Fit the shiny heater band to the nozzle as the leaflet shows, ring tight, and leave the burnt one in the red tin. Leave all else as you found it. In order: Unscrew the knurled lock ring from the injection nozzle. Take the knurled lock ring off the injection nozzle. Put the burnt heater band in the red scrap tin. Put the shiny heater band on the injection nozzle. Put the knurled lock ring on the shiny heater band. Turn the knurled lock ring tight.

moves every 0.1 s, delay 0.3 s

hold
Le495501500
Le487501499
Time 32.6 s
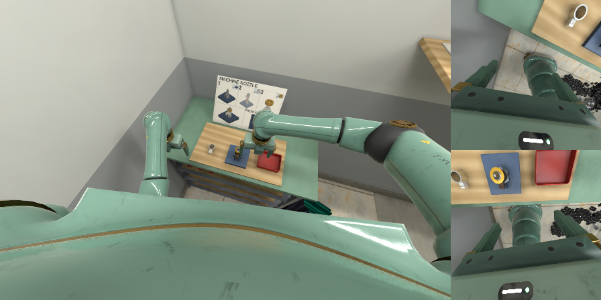C561 R532652327500600499599500488110e589570292 L440658334500600499599500488110e447611263

Le483501499
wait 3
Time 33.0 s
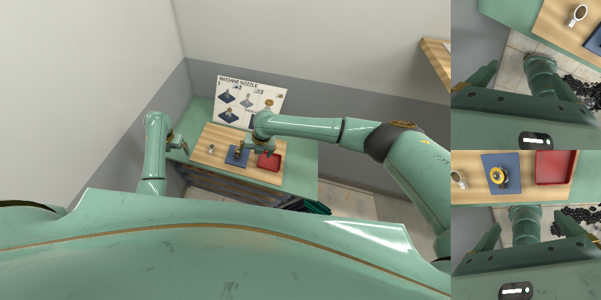C561 R532652327500600499599500488110e589570292 L440658334500600499599500488110e443611263

B501498500
R500499499 B503489500
B507475500
B511463500
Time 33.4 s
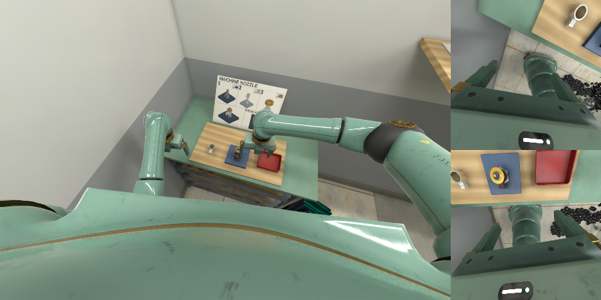C561 R533652327501600499599499488110e589570292 L440658334500600499599500488110e442611263

L506498500 B514455500
B514453500
B513457500
B510467500
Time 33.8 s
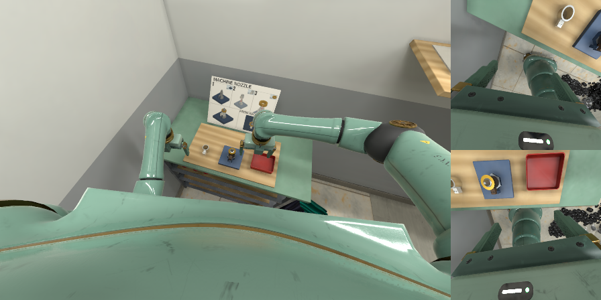C561 R532652327501600499599499488110e589570292 L440658334500600499599500488110e442611263

B506481500
hold
hold
hold
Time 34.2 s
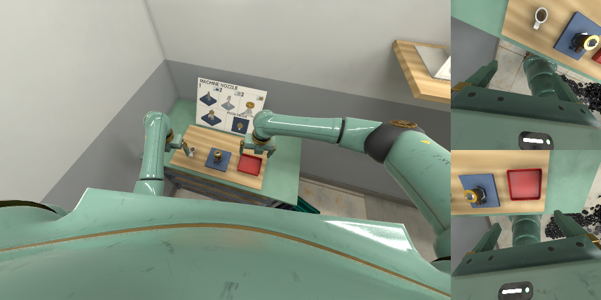C561 R532652327500600499599500488110e588570292 L440658334500600499599500488110e441611263

hold
hold
hold
hold
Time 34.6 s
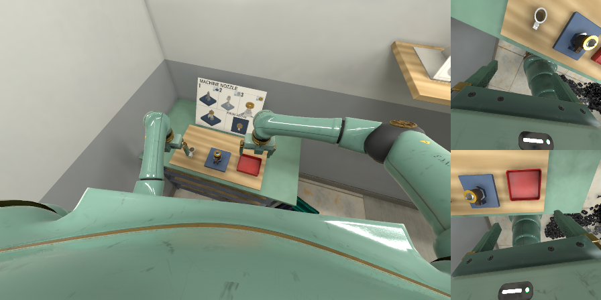C561 R533652327501600499599499488110e590570292 L441658334500600499599500488110e443611263

hold
L500499500
R501499500e502502501 Le503505501
Re504504502 Le507510502
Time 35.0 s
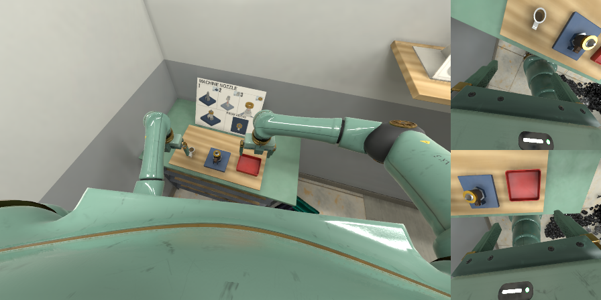C561 R533652327500600499599499488110e589570292 L440658334500600499599500488110e442611263

Re505506503 L500499499e509513502
Re504507503 Le510513503
Re504507503 L499500500e510513504
R500500499e503505502 Le507510504
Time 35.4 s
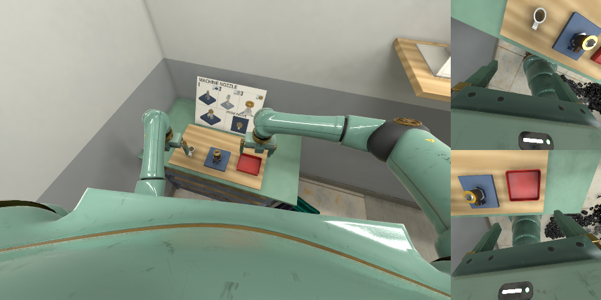C561 R532648327500600499599500488110e590567293 L440654334500600499599500488110e444611263

hold
hold
hold
hold
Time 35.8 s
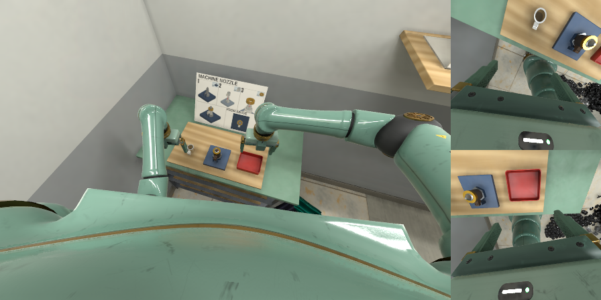C561 R532644327500600499599500488110e592565293 L440650334500600500599500488110e447610264

hold
hold
Le484503499
Le466504499
L500500500e458501500
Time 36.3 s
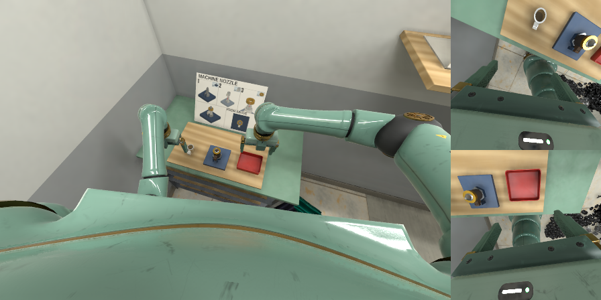C561 R533644327500600499599500488110e592565293 L440650334500600499599500488110e447610264

R499499500 Le454496502
Le451492505
L501500499e450488508
Le451484511
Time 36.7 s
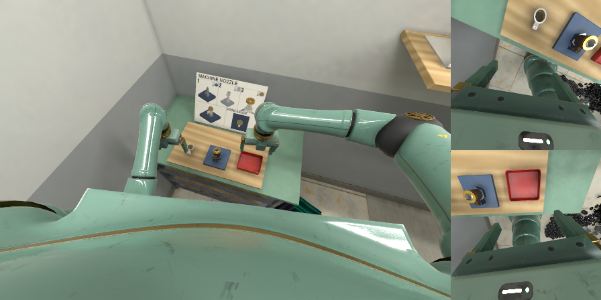C561 R533643327500600499599499488110e592565293 L440649334500600500599500488110e436611264

Le453479514
L500500499e457475516
Le461473517
Le466471519
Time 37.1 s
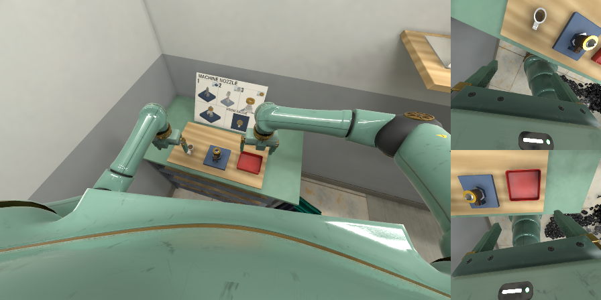C561 R532643327500600499599500488110e592565293 L440649334499600500599501488110e415606268

L500499499e471469519
L500499499e476468520
Le480469520
Le484470520
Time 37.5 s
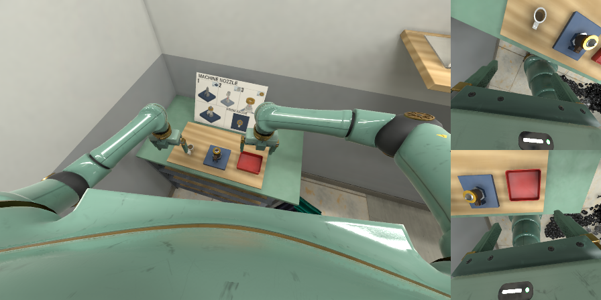C561 R532643327500600499599499488110e592565293 L440650334499600500599501489110e396591278

L500499499e488470519
Le491471518
Le495478514
L499500499
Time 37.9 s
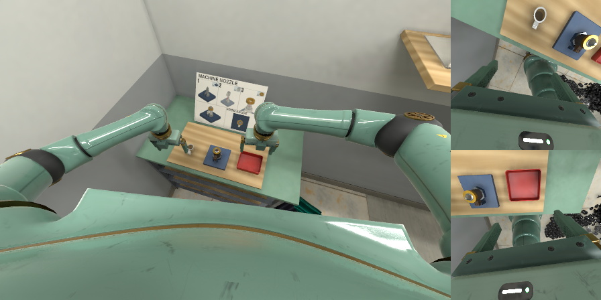C561 R532643327500600499599499488110e592565293 L441649334499600500599501489110e390581284

hold
hold
hold
L500499500
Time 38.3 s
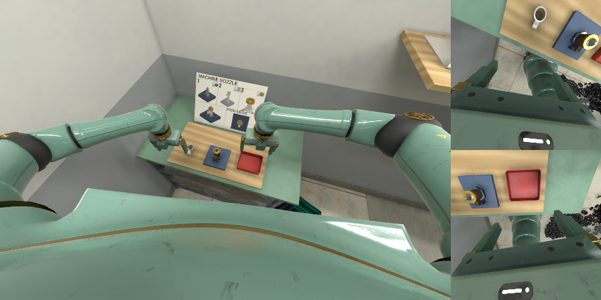C561 R532644327500600499599500488110e592565293 L440650334500600500599500489110e387573289

hold
Re501501501 L500499500e499501502
Le499503502
Re502503501 L500499500e498504501
Re503504501 Le498504501
R500499499e503505502 Le498506502
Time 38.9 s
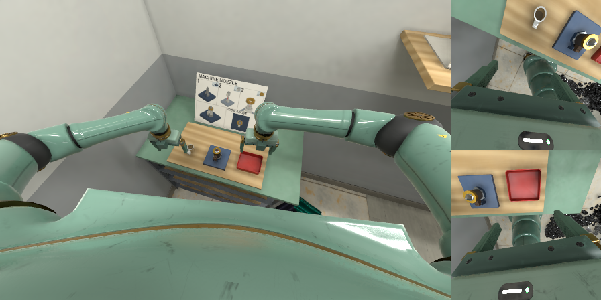C561 R532643327500600499599500488110e592564294 L440649334500600500599500489110e387572290

Re503504502 Le497507502
Re503505503 Le497507502
R500499500e503506503 Le497508502
Re503506503 Le497509502
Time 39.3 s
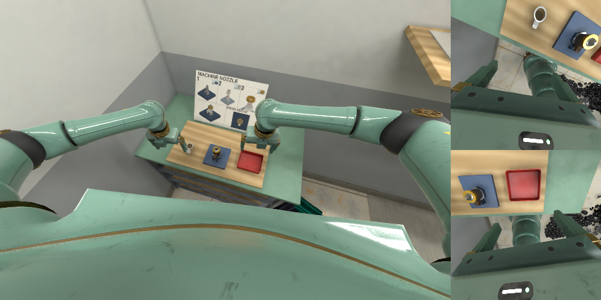C561 R532639326500600499599500488110e593562294 L440645334500600500599500489110e386570290

Re503507503 Le496509502
Re504507503 L500499499e496510503
Re504507504 L500499499499500500500e496511503
Re503507504 Le496511503
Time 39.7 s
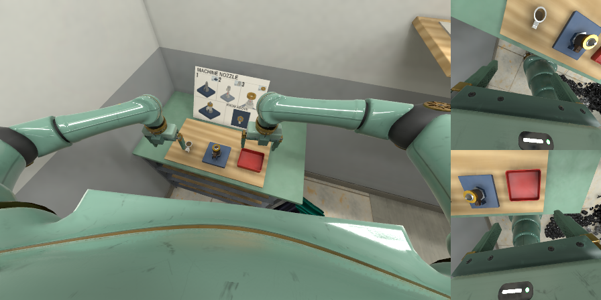C561 R532632326500600499599500488110e595558294 L440638333500600500599500489110e384568290

R500499499e503508504 Le496511503
Re503508504 Le496511503
Re503508504 Le496511503
Re503507504 Le497511503
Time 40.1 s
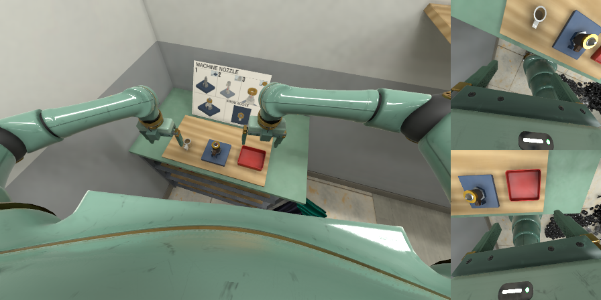C561 R532623325500600500599500488110e596553295 L440629332500600499599500489110e382564290

Re502507504 Le497511503
Re502507504 L499500500e497510503
R500500499e502506504 Le497510504
Re502507504 Le497511504
